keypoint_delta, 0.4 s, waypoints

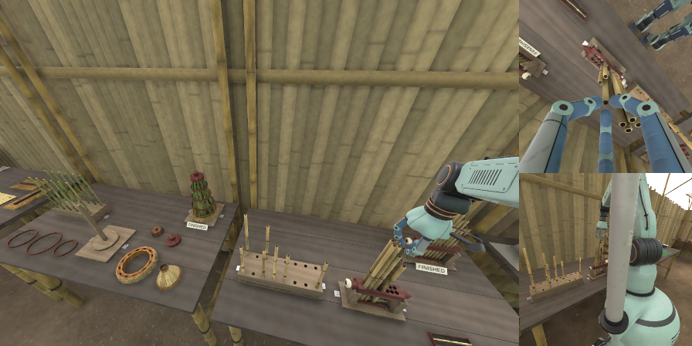R 456 482 316, -3 100 1, -100 -3 -2, 14, tips 0 -14 146, 13 8 146, -13 8 146. Base. Head 11 34. Camera 854, 0 56 83, 100 0 0

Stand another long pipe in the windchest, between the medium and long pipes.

R500500500495499500504500500t500503501i496497500m503498500
